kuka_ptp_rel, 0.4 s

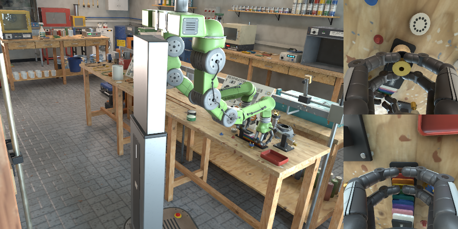R joints -12 3 34 61 145 109 -36, 553 -90 839, 14 4 -99, -96 -23 -14, 3, tips 18 -10 130, 18 9 130, -18 9 130, -18 -9 130. L joints -17 4 34 66 48 -131 -81, 510 62 871, 0 -1 -100, 83 56 0, 4, tips 18 12 131, 18 -8 130, -18 -8 130, -18 9 131. Torso joints 774. Base. Camera -502 -1263 1574, 35 86 -37, 93 -36 5

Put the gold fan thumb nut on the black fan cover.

R: GRIP(2.6)
L: PTP_REL {A1 0.13, A2 2.00, A3 -5.18, A4 4.40, A5 1.26, A6 -1.85, A7 -50.26}
L: GRIP(2.2)
